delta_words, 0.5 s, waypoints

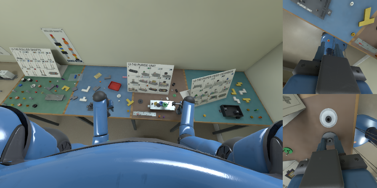R 350 906 332, 0 100 0, -6 0 -100, 30. L -249 766 291, 0 100 0, 97 0 25, 33. Base. Camera 1726, 0 87 50, 100 0 0

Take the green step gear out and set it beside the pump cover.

R left 4 up 55 away 1 close 6 L right 0 B500500500
